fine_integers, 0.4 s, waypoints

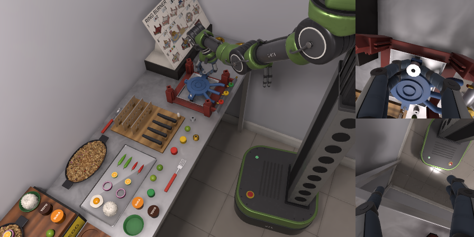R 214 -282 867, 1 0 -100, -35 94 -1, 126, tips 0 -74 145, 12 73 147, -12 73 146. L 500 -167 933, 16 -2 -99, -98 7 -16, 16, tips 0 17 145, 12 -16 146, -12 -16 147. Base. Camera 212 880 2011, 25 -54 -80, -95 -30 -9
21432,-28235,86712,-5522,30779,-57,12610,0,-7374,14515,1152,7302,14653,-1151,7329,14631,49979,-16687,93328,-20625,22240,-1847,1610,0,1707,14490,1152,-1584,14588,-1151,-1643,14652,0,0,0

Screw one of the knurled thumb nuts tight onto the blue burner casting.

21466,-28261,86694,-5515,30780,-56,12610,0,-7426,14513,1151,7364,14662,-1152,7360,14638,50142,-16560,93445,-9102,29549,-2208,153,0,-612,13443,1151,-114,13974,-1152,145,13971,9,11,3
